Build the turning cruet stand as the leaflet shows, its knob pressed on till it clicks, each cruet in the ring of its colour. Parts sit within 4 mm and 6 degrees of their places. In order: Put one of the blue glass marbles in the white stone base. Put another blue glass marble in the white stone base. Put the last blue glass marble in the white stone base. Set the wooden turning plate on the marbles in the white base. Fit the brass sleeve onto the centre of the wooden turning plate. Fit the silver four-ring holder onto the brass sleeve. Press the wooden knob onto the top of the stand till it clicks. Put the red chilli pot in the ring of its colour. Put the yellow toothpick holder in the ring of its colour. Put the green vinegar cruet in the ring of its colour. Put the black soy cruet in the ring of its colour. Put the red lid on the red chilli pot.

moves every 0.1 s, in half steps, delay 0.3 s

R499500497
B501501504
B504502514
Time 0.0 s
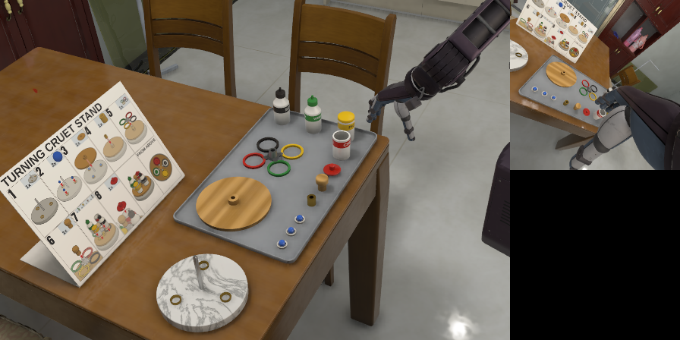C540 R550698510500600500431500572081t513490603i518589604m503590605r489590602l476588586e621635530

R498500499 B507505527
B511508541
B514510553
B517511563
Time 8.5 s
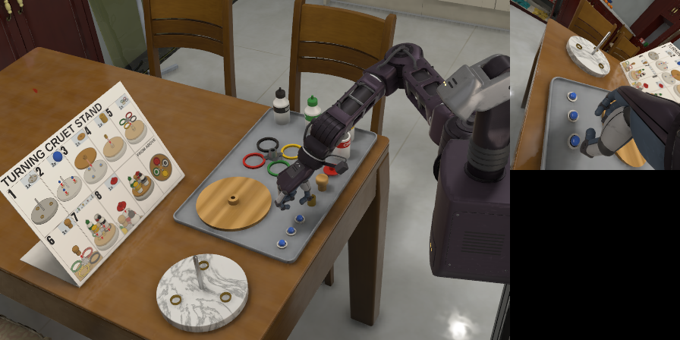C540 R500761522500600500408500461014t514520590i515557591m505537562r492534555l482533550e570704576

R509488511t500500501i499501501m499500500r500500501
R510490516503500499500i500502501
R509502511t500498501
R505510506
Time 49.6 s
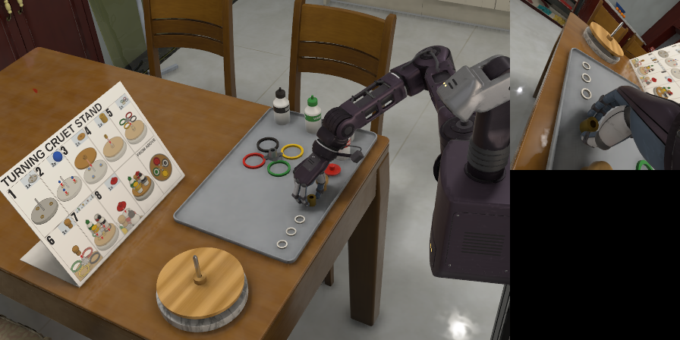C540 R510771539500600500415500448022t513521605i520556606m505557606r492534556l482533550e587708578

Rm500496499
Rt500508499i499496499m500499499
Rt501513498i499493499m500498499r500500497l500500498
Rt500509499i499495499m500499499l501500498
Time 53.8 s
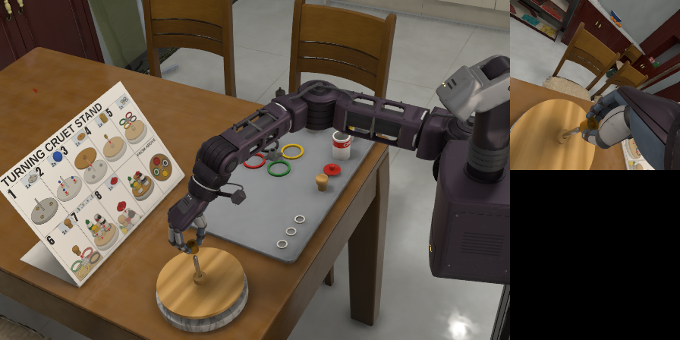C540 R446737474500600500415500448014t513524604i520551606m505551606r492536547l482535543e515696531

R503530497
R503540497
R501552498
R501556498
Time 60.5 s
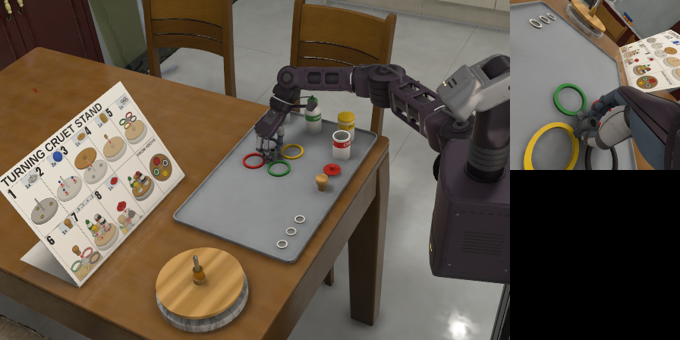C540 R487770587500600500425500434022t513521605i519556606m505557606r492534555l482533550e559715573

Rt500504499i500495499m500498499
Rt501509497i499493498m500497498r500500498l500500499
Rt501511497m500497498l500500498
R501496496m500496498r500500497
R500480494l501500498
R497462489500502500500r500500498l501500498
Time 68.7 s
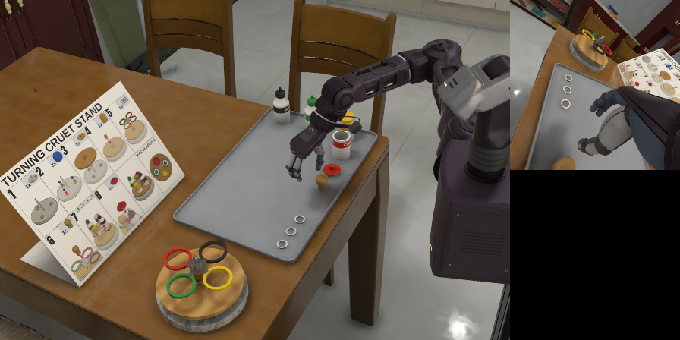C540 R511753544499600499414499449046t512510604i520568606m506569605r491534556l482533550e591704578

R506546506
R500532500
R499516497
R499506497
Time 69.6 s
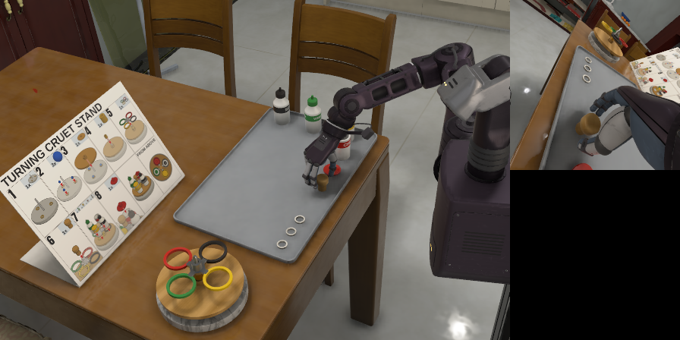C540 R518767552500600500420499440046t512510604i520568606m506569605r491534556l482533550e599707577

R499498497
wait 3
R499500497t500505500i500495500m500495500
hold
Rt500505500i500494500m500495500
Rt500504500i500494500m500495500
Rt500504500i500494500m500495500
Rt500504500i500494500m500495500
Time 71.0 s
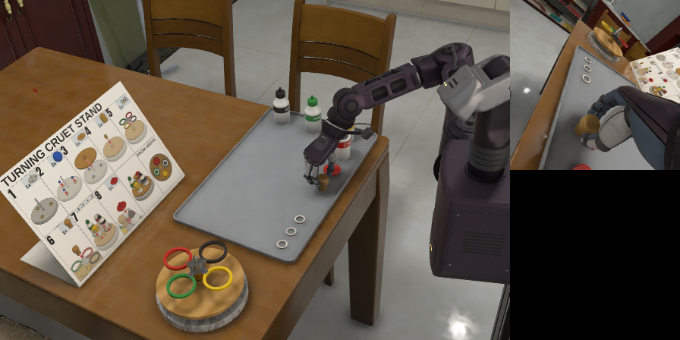C540 R518767552499600500420499440027t512518605i520557606m506558605r491534556l482533550e598707577

Rt501510499i499494499m500499499r500500499l500500499
Rt501513498i499493499m500498499r500500497l500500498
R499490497i499494498m499497498
R497472495i499492498m499495499l501500498
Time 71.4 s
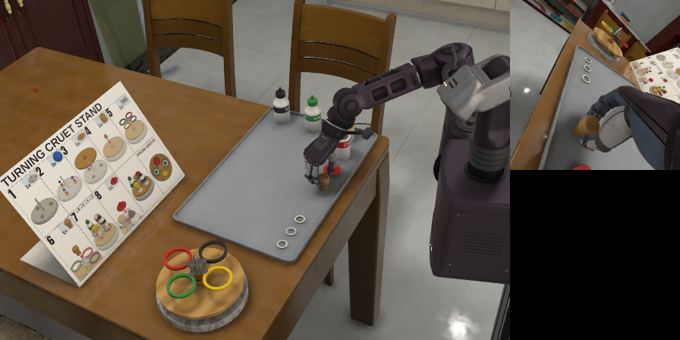C540 R518767552499600500420499440026t512517605i520555606m506555606r491534556l482533550e598707577

R485454483r500500498l501500498
R466440462m500496499r500500498
R447438441t501512497r500500498l500500498
R437442428r500500498l500500498e424480503
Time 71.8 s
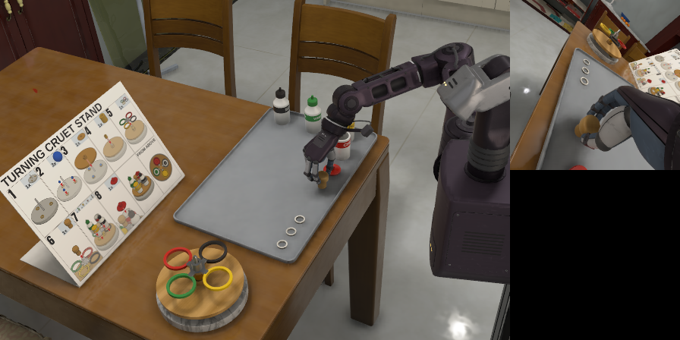C540 R517763552500600500420499440024t512518605i520555606m505555605r491534553l482533548e599707577

R432448422i499492498m500496498r500500498
R429454419r500501498l500501498
R427458418t502513497m500495498r500501498e401468488
R429462419500500500500e398462478
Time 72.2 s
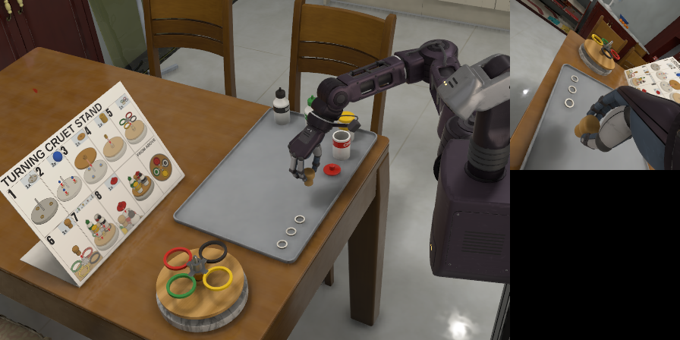C540 R507752541500600500420500440024t512518604i520555606m505555606r492533550l482533545e589704578

R429462419r500501499l500501499
R428464417
R426464416t502514497i498491497r500501499
R428464417r500501499
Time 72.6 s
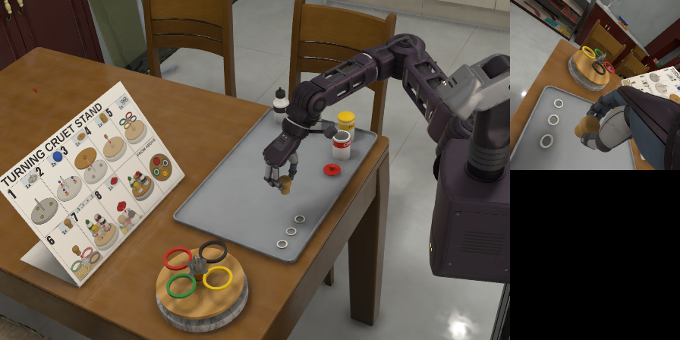C540 R493743525500600500420500440024t512518604i521555606m505555605r492534548l482534544e569698576

R430464417e413468443
R430464417500500500500e417468436
R430464417e421474431
R428468417e427480427
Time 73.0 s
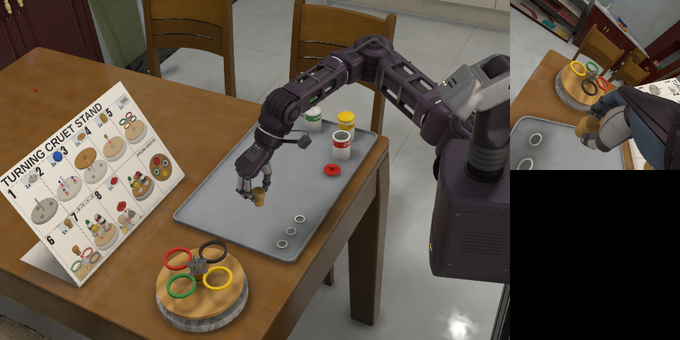C540 R478736509500600500420500440024t512518604i520554606m505555605r492536547l482535543e549692567

R426470414e427484418
R428476417e433490414
R430486417e440498412
R434500423e446506412
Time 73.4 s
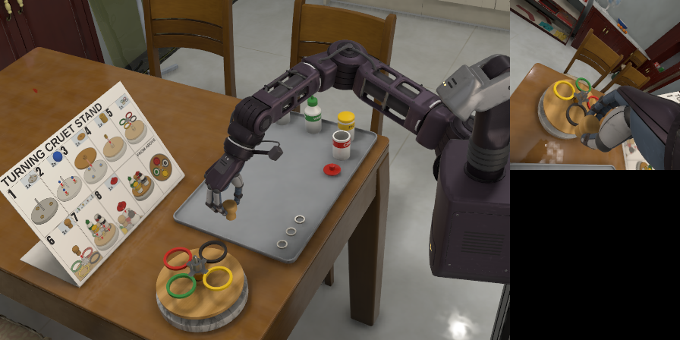C540 R463730492501600500420501440024t512518604i520555606m505555605r492536547l482535543e532687553

R446516437
R468530463
R486530483
hold
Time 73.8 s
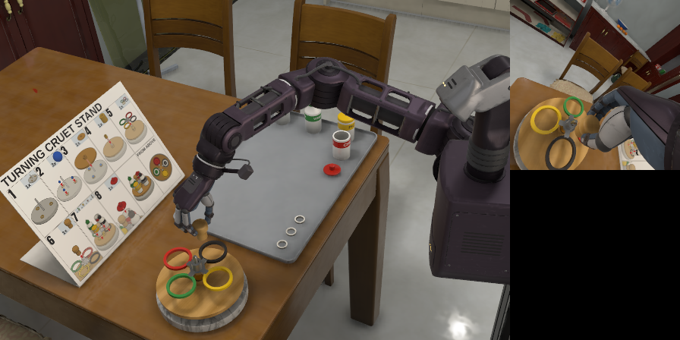C540 R449728477501600500420501440024t512518604i520555606m505555605r492536547l482535543e519686536

hold
hold
hold
hold
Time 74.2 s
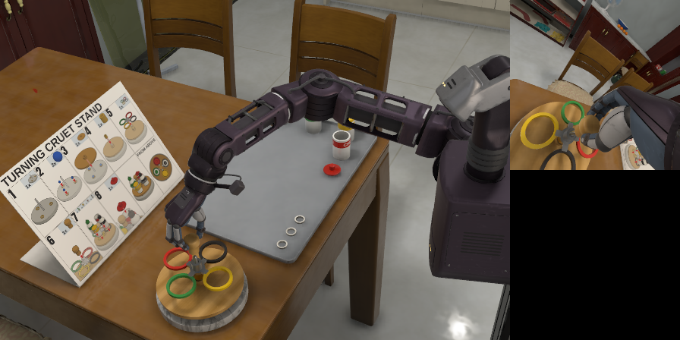C540 R446733473501600500420500440024t512518604i520555606m505555605r492536547l482535543e516689530

R503500499
hold
R503500499
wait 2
R501510498
R501522496
R501528496
R501524498
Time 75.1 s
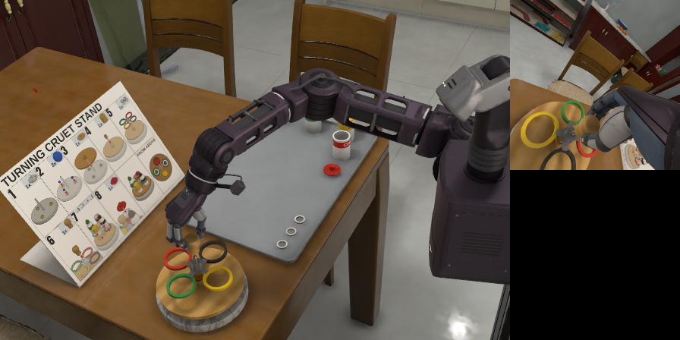C540 R446733473500600500420500440024t512518604i520555606m505555605r492536547l482535543e516689530

R503520499
R503518499
R503512499
R501504498
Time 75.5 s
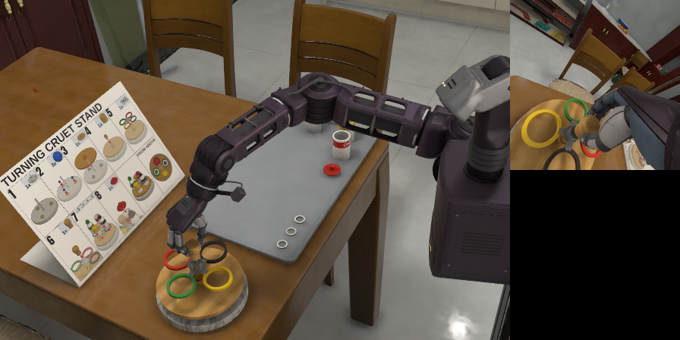C540 R446737473501600500420500440024t512518604i520555606m505555605r492536547l482535543e516692530

hold
hold
Rt503519495i498488496m500493497
R503500499t505532488i497481493m499486494r500500501l500499501
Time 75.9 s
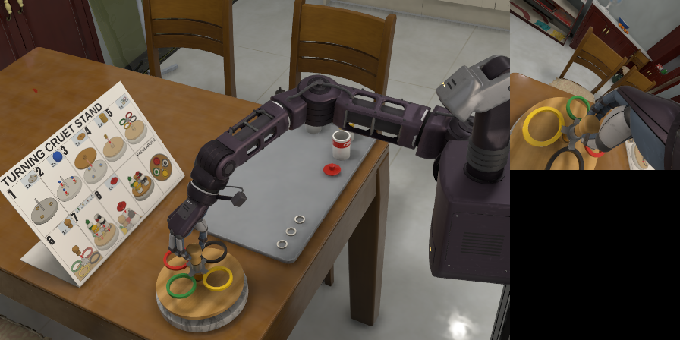C540 R446740473500600500420500440024t512518604i520555606m505555605r492536547l482535543e515693531

R503504499t507545476i496474488m499479489
R503510499t507545475
R501516498t507545475i496473487m500479489r500501499l500501499
R501522498
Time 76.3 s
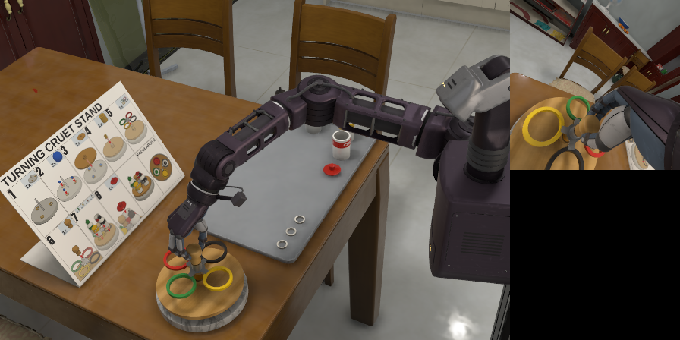C540 R446740473500600500420500440022t512519604i520554606m505555605r492536547l482535543e515693530

R501524498m501478489
R503526499
Ri496474488m499478488
hold
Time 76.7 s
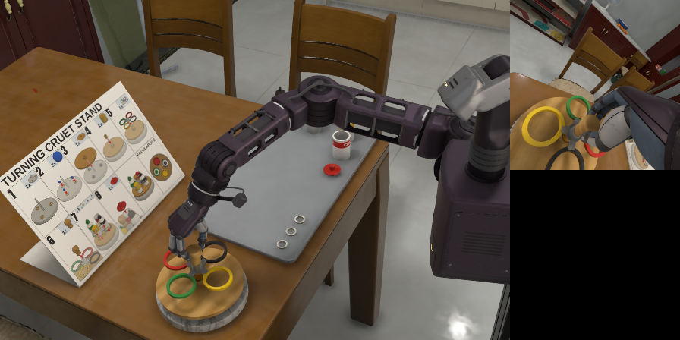C540 R446741473499600499420499441022t513520604i520554606m505555605r492536547l481535543e515694531

hold
R501516498
R501506498
R501500498
R501496498
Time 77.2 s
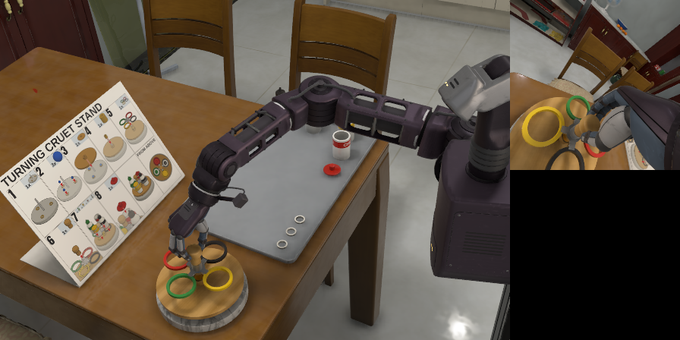C540 R446741473499600499420499441022t512520604i520554606m505555605r492536547l481535543e515694531

R501494498
hold
hold
Rt503526491i498486495m500488495
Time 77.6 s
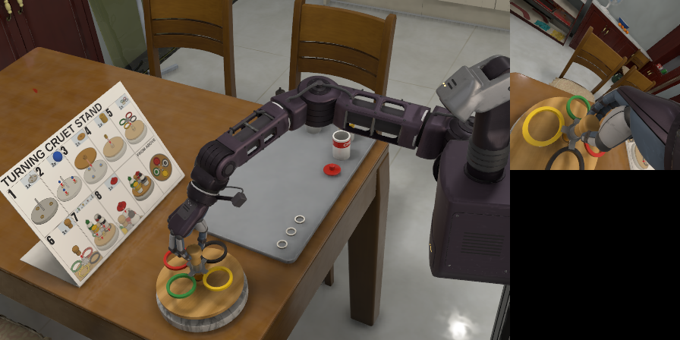C540 R446740473501600500420500440022t512520604i520554606m505555605r492536547l481535543e515694531

Rt500501500i500500501m499500500
Rt500498500i500502500m500502500
Rt500496500i499504500m500504500
Rt500492499i500510499m500511500r500500501l500500501
Rt500492499i499511499m500510500r500498505l501498503
Rt500496500i500507499r500499503l501498505
R503500497r500498505l500499503
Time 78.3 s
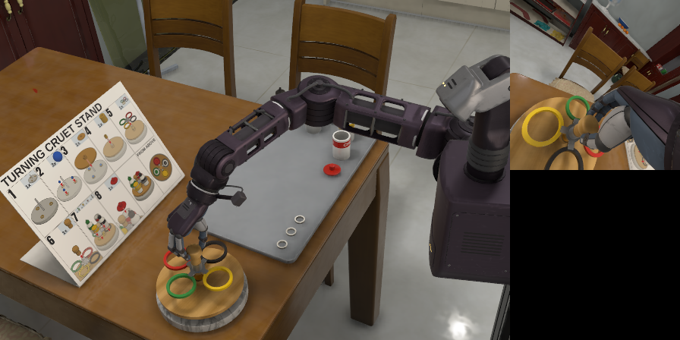C540 R446740473500600500420500440027t513517605i521557606m505557605r492536547l481535543e515693530

R503488497t500501500r500500503e501488498
R503468499l500500501e504478499
R513452512500502500500t500493500i500508500m500508500r500500503l501499503e512470514
R531450535500506500500e529466542
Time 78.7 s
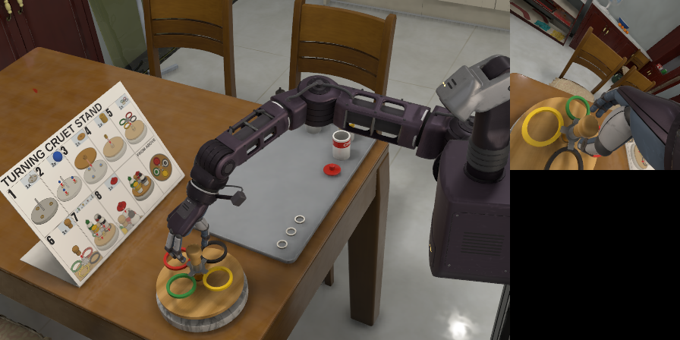C540 R446740473500600500420500440044t512510604i520567605m505567605r492535551l482533547e515693530

R552460562500510500500
R567476582500512500500
R574492592500514500500
R576502593500514500500
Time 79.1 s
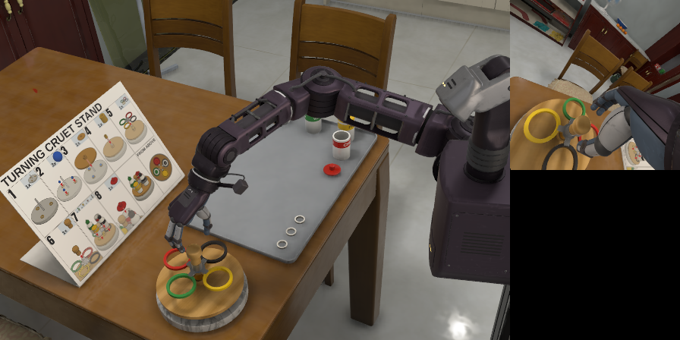C540 R448732476500600500419500442054t512506604i520573605m505573605r492534555l482533549e518688534

R576508591501514498500e579498581
R576512593501514498500e587502578
R578514593501516498500
R578516593501516498500
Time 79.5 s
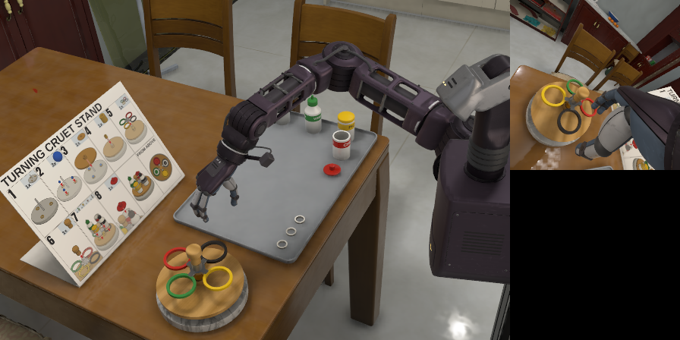C540 R462730494499600499414499449058t512504604i520575605m505575605r492534556l482533550e531685552

R576514593503514499500
R575516595502514501500
R574516592500514500500
R576516593501514498500
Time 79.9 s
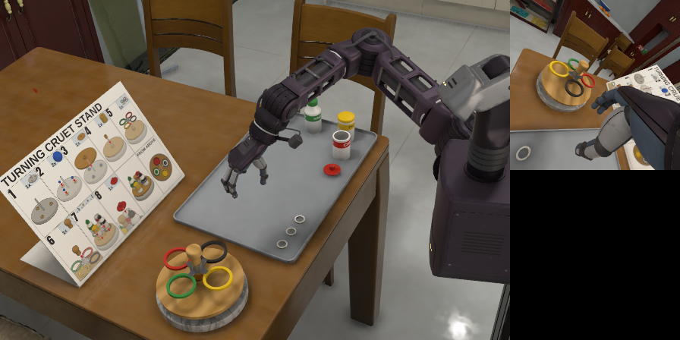C540 R477732513500600499409500459058t512504604i520575605m505575605r492534556l482533550e549687566

R574514592501514498500
R574514592501514498500
R574516592501514498500
R574516592500514500500
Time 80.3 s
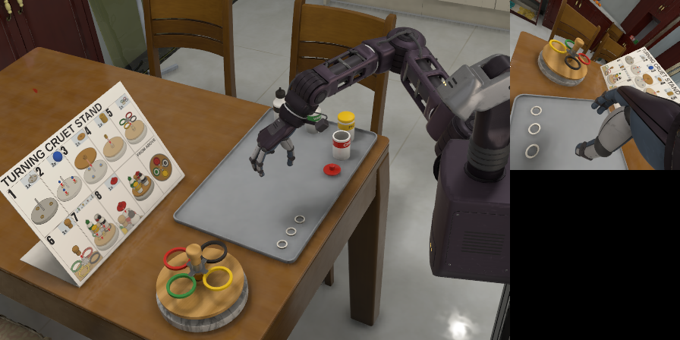C540 R492736532499600500405499468058t512504604i520575605m505575605r492534556l482533550e570694576

R574516592502516501500
R574518592503516499500
R574522592501514498500e586542479
R572524592501514498500e579542476
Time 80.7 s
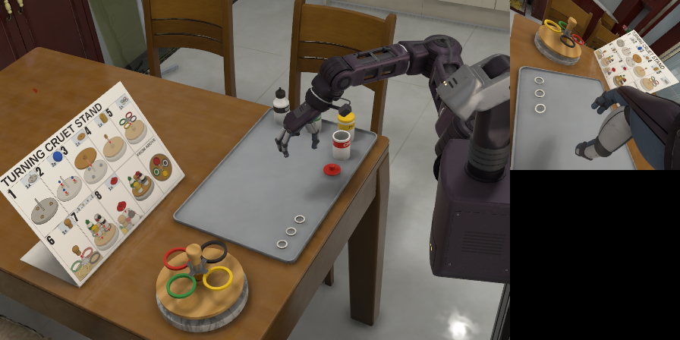C540 R507739551499600499403499477058t512504604i520575605m505575605r492534556l482533550e592702578

R569532587500514500500e569540473
R566542584503514499500e561534473
R552552567502512501500e547524477
R532558544500510500500e528514486
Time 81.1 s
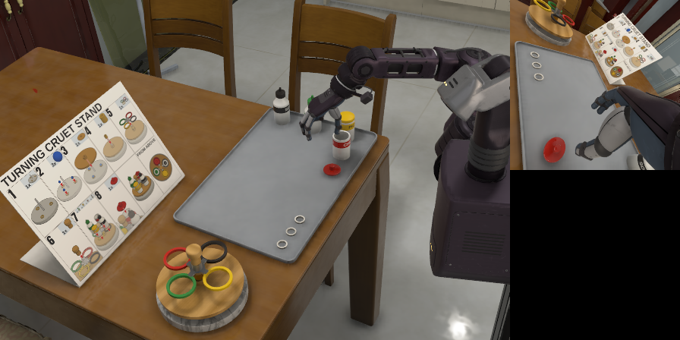C540 R522743569499600500401499487058t512504604i520575605m505575605r492534556l482533550e610710574

R515552519501506498500e513504493
R503540505e505504497
R501526498
R499512497
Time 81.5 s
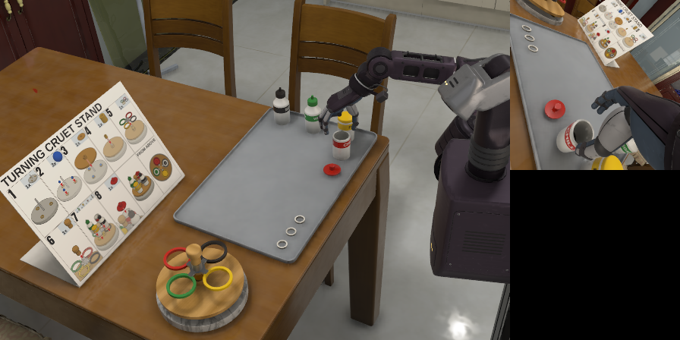C540 R532753583499600500400499496058t512504604i520575605m505575605r492534556l482533550e620715570

hold
hold
hold
hold
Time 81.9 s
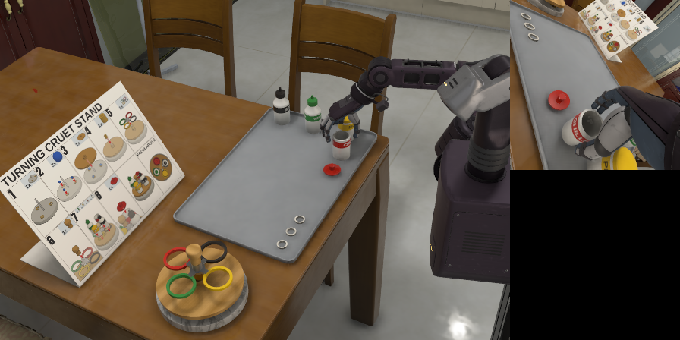C540 R533759584500600500400500497058t512504604i520575605m505575605r492534556l482533550e620716569

hold
R497498497
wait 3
R499502497
R499506497t500507500i500494500m500495500
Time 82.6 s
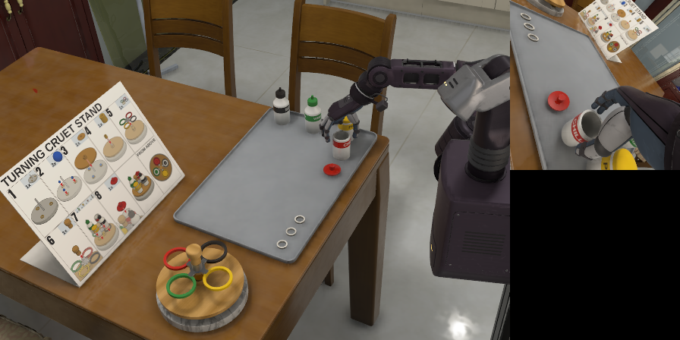C540 R533759584500600500400500497058t512504604i520575605m505575605r492534556l482533550e620716569

hold
R500502500t500506500i500494500m500495500
Rt500505500i500494500m500495500
Rt500504500i500495500m500495500
Rt500504500i500495500m500495500
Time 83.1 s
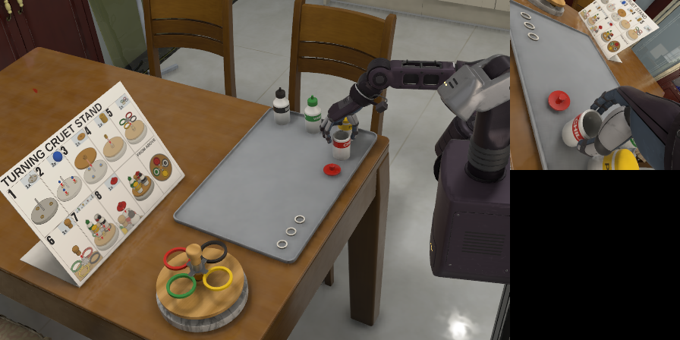C540 R533759584500600500400500497048t512509604i520569605m505570605r492534556l482533550e620716569

Rt500499500i499500500m500495500
Rt500503500i499499500m500499500
Rt501509499i499496500m500498499r500500499l500500499
Rt501516498i500493499m500495498r500500497l500500498
R499496497t501516498i500492499m500493498l501500498
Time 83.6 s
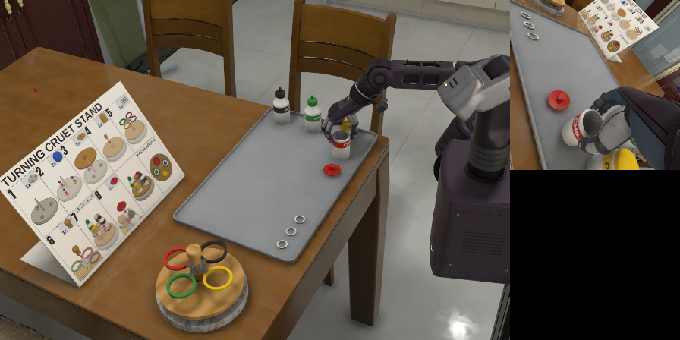C540 R533760584500600500400500497042t512511604i520565605m505565606r492534556l482533550e620716569

R495480494t501514498r500500498l501500498
R489462488t501511498i499493499m500495499r500500498l501500498
R468446467500498500500r499500498l500500498
R446440443500494500500t501512498m500494499r499500498l500500498
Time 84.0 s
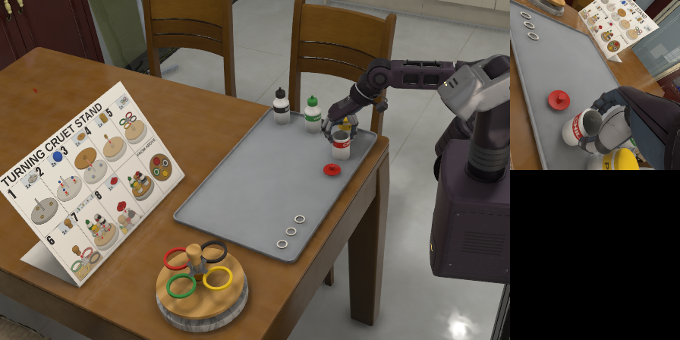C540 R533759584500600500400500497039t513513604i520565605m505565605r492534553l482533548e620716569

R429444425500492500500t501514498r500500498l500500498
R421454419500492500500t501515498i499492499m500493499r500500498
R418462415500492500500t501516498i499491499r500501498l500501499
R416466415500492500500m500493498r500501498l500501499
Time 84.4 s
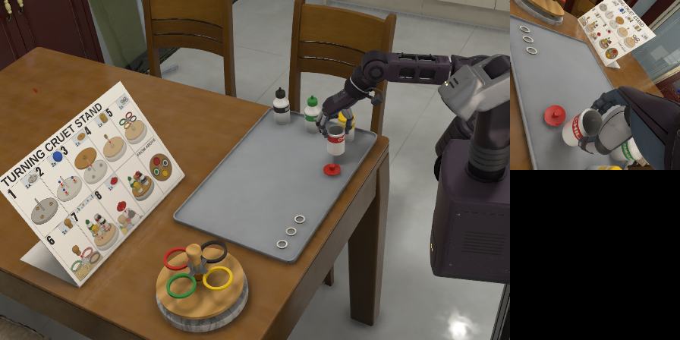C540 R527750578500600500400500495039t513513604i520565605m505565605r491534551l483533546e616713572

R416470415500492500500
R416472415499492502500l500501499
R416474415499492502500e398452499
R413474416499492502500e394450492
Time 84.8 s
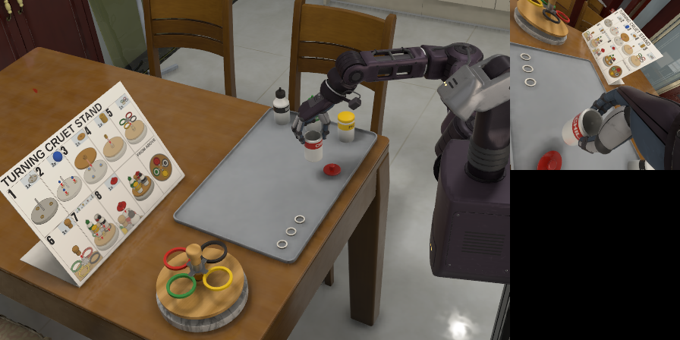C540 R511742562500600500401500490039t513513605i520565605m505564605r492535549l482533544e599705577

R412474418500492500500t501516497r500501499l500501500e392452483
R413476416500492500500e391456472
R415474417500492500500
R414474419499492502500
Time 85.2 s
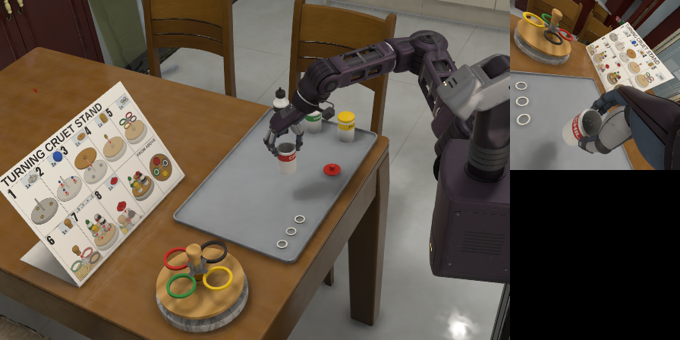C540 R494737546500600500401500484039t513513605i520565605m505564605r492535548l482534543e578696577

R415476417499492502500
R413476416499492502500
R417478417499492502500e409478436
R418480415499492502500e413480429
